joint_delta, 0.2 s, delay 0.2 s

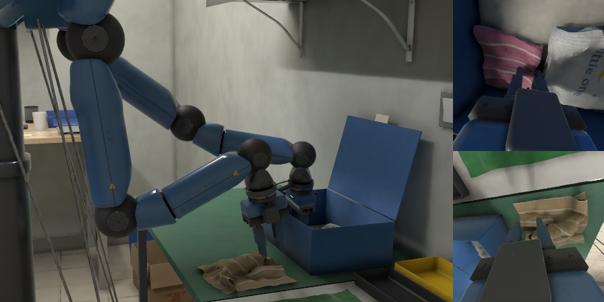R joints 7 -1 119 4 -107 85, 453 -244 887, 21 4 -98, -98 0 -21, 33. L joints -24 48 34 -8 -82 26, 641 -2 831, 5 13 -99, 1 -99 -13, 26. Torso joints 687. Base. Camera -41 -1387 1334, 31 93 -18, 95 -32 0

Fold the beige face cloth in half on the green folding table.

L503483565501452491506 B500500500
